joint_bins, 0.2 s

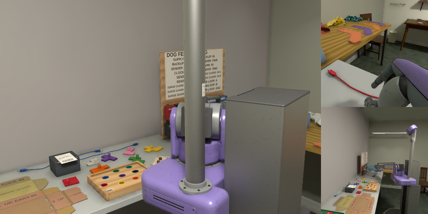R joints 66 79 291 -48 -77 143, 236 -807 62, -4 -56 -83, -99 11 -3, 8, tips 15 29 122, 15 67 123, 6 36 87, -8 32 78, -19 33 71. Torso joints 686. Base. Camera -450 776 626, 63 -74 -22, -76 -64 -3

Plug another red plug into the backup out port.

130 127 129 128 130 128 20 128 128 128 128 128 128 128 128 128 128 128 128 128 128 128 128 128 128 128
